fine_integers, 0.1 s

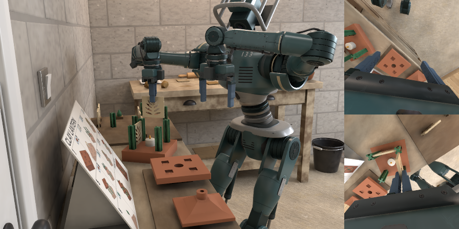R 439 -143 215, 1 0 -100, -83 -56 -1, 6. L 404 159 246, 0 0 -100, 0 100 0, 110. Base. Camera 1225 907 479, -62 -74 -24, -76 65 -3
43867,-14287,21528,-27710,14762,-114,550,40445,15949,24621,3,-31414,9,11000,0,0,0

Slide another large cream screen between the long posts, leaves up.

43848,-14303,20820,-27692,14764,59,515,40446,15941,24624,1,-31415,7,11000,-6,-6,-1
